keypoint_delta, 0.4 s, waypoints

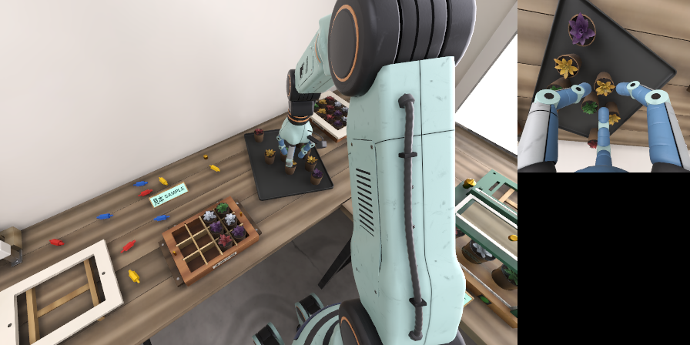R 106 576 530, -1 100 0, -97 -1 -22, 43, tips 0 -30 146, 26 15 146, -26 15 147. Base. Camera 657, 0 78 63, 100 0 0

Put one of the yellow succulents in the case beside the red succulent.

R500535499504501501496501499t500498501i502501501m498501500
